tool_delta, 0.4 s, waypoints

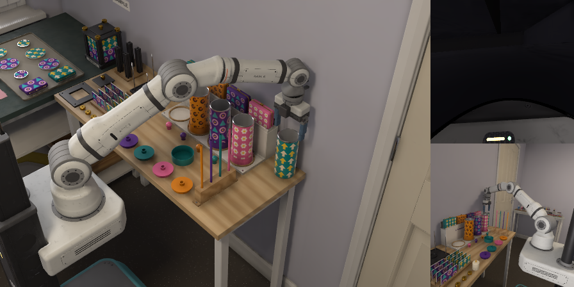R 247 1163 1403, 1 100 0, 68 0 -74, 94. Base. Camera 1359, 0 66 75, 100 0 0

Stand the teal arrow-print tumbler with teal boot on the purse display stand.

R500500595500500500501 B500500500
